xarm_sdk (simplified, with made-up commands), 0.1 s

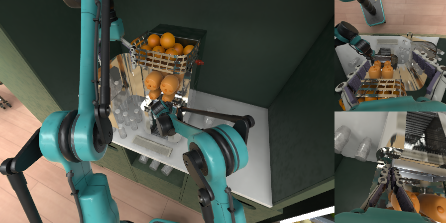R 692 82 333, 66 -19 -73, 27 96 0, 2. L 544 290 708, 0 0 -100, 0 100 0, 116. Camera 55 16 1013, 68 11 -73, 17 -99 0
right.set_servo_cartesian([692.5, 81.8, 333.0, -179.7, 43.0, 164.6])
right.set_gripper_position(16)
left.set_servo_cartesian([543.6, 289.8, 707.8, -179.9, -0.1, 180.0])
left.set_gripper_position(850)

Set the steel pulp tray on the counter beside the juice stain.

right.set_servo_cartesian([691.1, 76.1, 333.4, -180.2, 43.1, 164.7])
right.set_gripper_position(0)
left.set_servo_cartesian([543.5, 289.8, 707.8, -180.0, -0.1, 180.0])
